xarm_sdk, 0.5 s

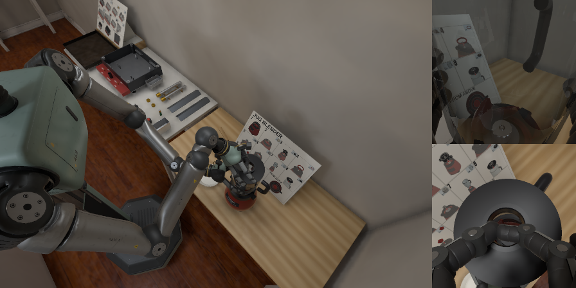R 666 -92 368, 64 -16 -75, -25 -97 0, 0, tips 0 -12 140, 23 78 145, 0 -1 136, -23 78 145. L 666 -91 235, 91 -42 0, -42 -91 -1, 120, tips 0 72 145, 23 -66 147, 0 -65 147, -23 -64 147. Base. Camera 453 -448 1131, 13 52 -84, 97 -23 0
right.set_servo_cartesian([665.7, -92.4, 367.9, -179.8, -41.2, -14.4])
right.set_gripper_position(0)
right.move_thumb(0.0, -12.4, 139.5)
right.move_index(23.0, 77.7, 145.1)
right.move_middle(0.0, -0.6, 135.6)
right.move_ring(-23.0, 78.0, 144.6)
left.set_servo_cartesian([666.4, -90.7, 234.8, -101.2, -89.5, -103.8])
left.set_gripper_position(806)
left.move_thumb(0.0, 71.9, 145.2)
left.move_index(23.0, -66.3, 146.7)
left.move_middle(0.0, -65.3, 146.8)
left.move_ring(-23.0, -64.2, 146.9)
base.move(0.0, 0.0, 0.0)

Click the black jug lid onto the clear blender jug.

right.set_servo_cartesian([667.0, -93.0, 364.9, -180.0, -41.0, -14.3])
right.set_gripper_position(269)
right.move_thumb(0.0, -54.1, 145.3)
right.move_index(23.0, 102.7, 129.1)
right.move_middle(0.0, 8.1, 147.0)
right.move_ring(-23.0, 102.0, 128.6)
left.set_servo_cartesian([667.5, -91.1, 233.8, -108.4, -89.5, -96.7])
left.set_gripper_position(705)
left.move_thumb(0.0, 39.7, 150.9)
left.move_index(23.0, -47.6, 149.0)
left.move_middle(0.0, -48.7, 149.2)
left.move_ring(-23.0, -47.5, 149.2)
